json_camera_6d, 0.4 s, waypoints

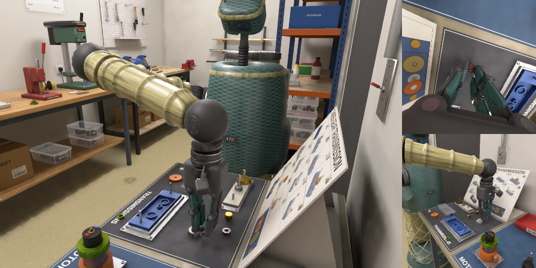R 9 194 608, -1 95 31, -92 -13 37, 18. Camera 429, 1 -95 -32
{"arm": {"position": [0.009, 0.194, 0.608], "rotation": [-0.396, 0.279, -0.875, -0.918, -0.132, 0.373], "gripper": 0.018}}

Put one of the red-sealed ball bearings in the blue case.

{"arm": {"position": [-0.072, 0.162, 0.657], "rotation": [-0.396, 0.283, -0.873, -0.918, -0.133, 0.373], "gripper": 0.010}}
